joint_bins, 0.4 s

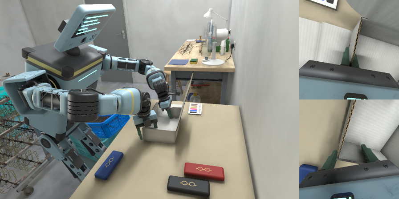R joints 121 22 -112 101 87 -67 -44, 489 -74 863, 9 2 -100, 84 53 9, 73. L joints 98 34 -87 96 60 -79 68, 562 159 837, 28 2 -96, 6 -100 -1, 3. Torso joints 421. Base. Camera 756 -799 1452, -28 85 -45, 96 28 -8

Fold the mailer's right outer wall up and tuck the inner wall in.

133 130 119 136 111 138 82 146 128 128 128 128 128 128 128 0 127 128 128 128
